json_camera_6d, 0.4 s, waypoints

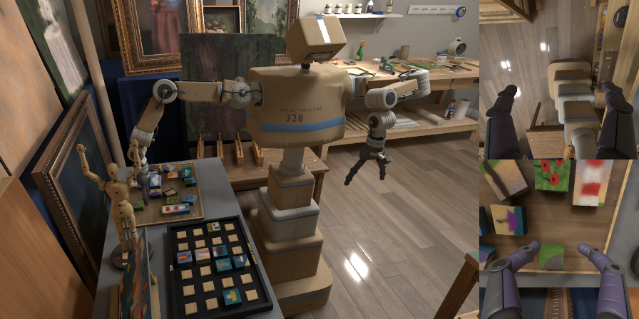R -410 169 1350, 1 86 51, 21 50 -84, 57, tips 0 -37 146, 0 37 147. L 464 74 1130, -2 86 51, -97 11 -23, 126, tips 0 75 146, 0 -74 147. Base. Camera 1648, 2 -86 -50
{"right": {"position": [-0.410, 0.169, 1.350], "rotation": [0.978, -0.115, 0.176, 0.210, 0.496, -0.843], "gripper": 0.057, "thumb": [0.000, -0.037, 0.146], "index": [0.000, 0.037, 0.147]}, "left": {"position": [0.464, 0.074, 1.130], "rotation": [0.252, 0.493, -0.833, -0.968, 0.113, -0.226], "gripper": 0.126, "thumb": [0.000, 0.075, 0.146], "index": [0.000, -0.074, 0.147]}, "base": [0.000, 0.000, 0.000]}

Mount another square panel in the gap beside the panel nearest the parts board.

{"right": {"position": [-0.457, 0.170, 1.359], "rotation": [0.978, -0.090, 0.191, 0.210, 0.499, -0.841], "gripper": 0.056, "thumb": [0.000, -0.037, 0.146], "index": [0.000, 0.037, 0.147]}, "left": {"position": [0.464, 0.074, 1.130], "rotation": [0.252, 0.494, -0.832, -0.968, 0.114, -0.225], "gripper": 0.126, "thumb": [0.000, 0.075, 0.146], "index": [0.000, -0.074, 0.147]}, "base": [0.000, 0.000, 0.000]}
